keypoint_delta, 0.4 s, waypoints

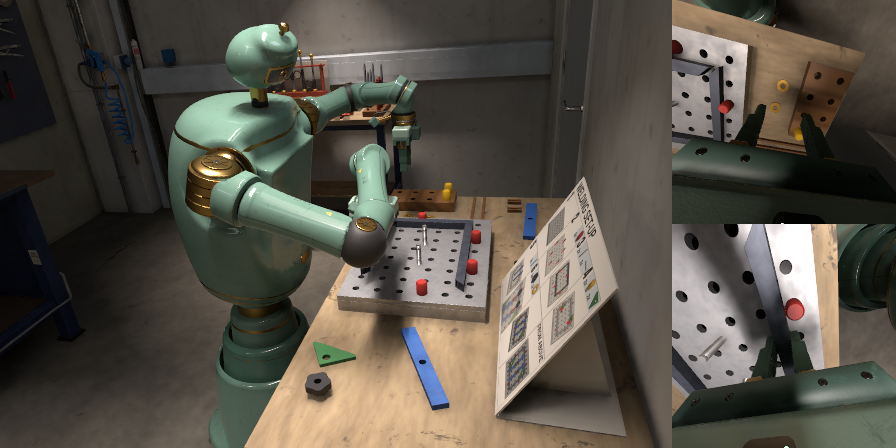R 39 592 1131, 1 100 0, -96 1 30, 20. L 152 504 1451, 0 100 0, 29 0 96, 50. Base. Camera 674, -4 42 91, 99 10 0

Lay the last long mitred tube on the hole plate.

R500510500490499503509499497 L499500500500499500501499500 B500500500
